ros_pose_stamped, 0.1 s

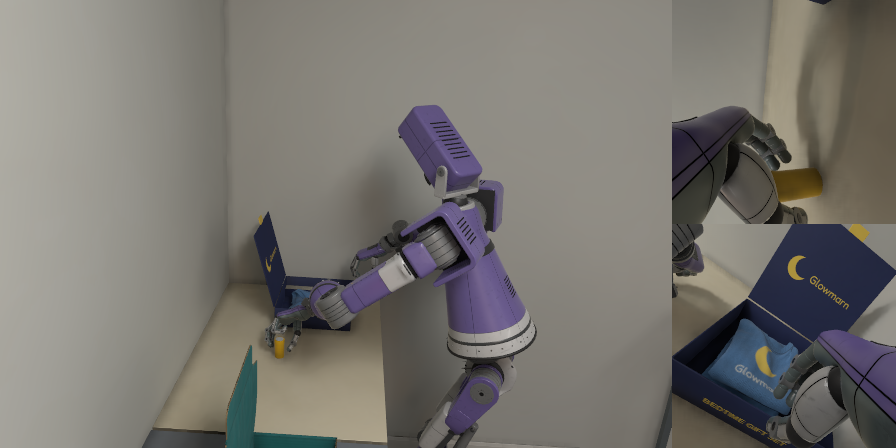R 402 -200 144, 12 5 -99, 93 36 13, 19, tips 15 30 124, 21 64 125, 4 64 125, -13 64 122. L 508 194 39, -5 70 -72, -100 -7 0, 49, tips 15 -15 124, 23 -79 125, 6 -79 125, -10 -41 66. Base. Camera -333 1593 1008, 41 -85 -32, -90 -44 4
right_pose: {position: {x: 0.4022, y: -0.2001, z: 0.1443}, orientation: {x: 0.564, y: 0.823, z: 0.055, w: 0.033}}
right_gripper: {position: 0.0188}
right_thumb: {thumb_x: 0.0150, thumb_y: 0.0300, thumb_z: 0.1241}
right_index: {index_x: 0.0214, index_y: 0.0637, index_z: 0.1252}
right_middle: {middle_x: 0.0039, middle_y: 0.0639, middle_z: 0.1253}
right_ring: {ring_x: -0.0125, ring_y: 0.0645, ring_z: 0.1216}
left_pose: {position: {x: 0.5076, y: 0.1942, z: 0.0386}, orientation: {x: -0.679, y: 0.630, z: 0.276, w: 0.255}}
left_gripper: {position: 0.0488}
left_thumb: {thumb_x: 0.0151, thumb_y: -0.0151, thumb_z: 0.1242}
left_index: {index_x: 0.0232, index_y: -0.0788, index_z: 0.1250}
left_middle: {middle_x: 0.0061, middle_y: -0.0791, middle_z: 0.1251}
left_ring: {ring_x: -0.0099, ring_y: -0.0406, ring_z: 0.0658}
base: {forward: 0.0000, left: 0.0000, turn_left: 0.000}

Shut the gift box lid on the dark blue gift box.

right_thumb: {thumb_x: 0.0151, thumb_y: 0.0295, thumb_z: 0.1246}
right_index: {index_x: 0.0214, index_y: 0.0647, index_z: 0.1257}
right_middle: {middle_x: 0.0039, middle_y: 0.0640, middle_z: 0.1253}
right_ring: {ring_x: -0.0125, ring_y: 0.0641, ring_z: 0.1216}
left_pose: {position: {x: 0.5078, y: 0.1944, z: 0.0388}, orientation: {x: -0.679, y: 0.630, z: 0.276, w: 0.255}}
left_gripper: {position: 0.0519}
left_thumb: {thumb_x: 0.0154, thumb_y: -0.0130, thumb_z: 0.1243}
left_index: {index_x: 0.0232, index_y: -0.0794, index_z: 0.1250}
left_middle: {middle_x: 0.0061, middle_y: -0.0796, middle_z: 0.1250}
left_ring: {ring_x: -0.0101, ring_y: -0.0406, ring_z: 0.0651}
base: {forward: -0.0001, left: 0.0002, turn_left: 0.000}
